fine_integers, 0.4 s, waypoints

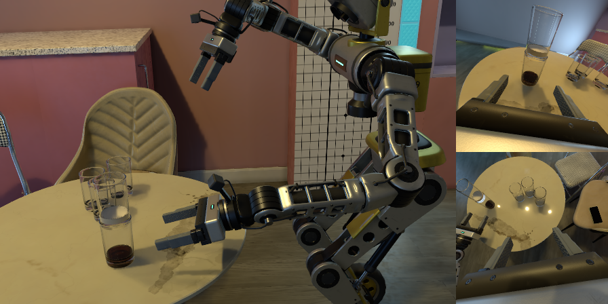R 514 147 1027, 51 18 -84, 34 -94 0, 82. L 594 494 802, 96 -6 -26, -7 -100 0, 93. Camera 499 1330 1287, -4 -93 -36, -100 5 -3
51394,14666,102707,-28834,-4983,-8428,8197,59399,49449,80157,24585,-803,18881,9291

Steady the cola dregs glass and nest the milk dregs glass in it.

51387,14667,102730,-28836,-4980,-8435,8197,56969,49534,81503,24563,-831,18890,9291
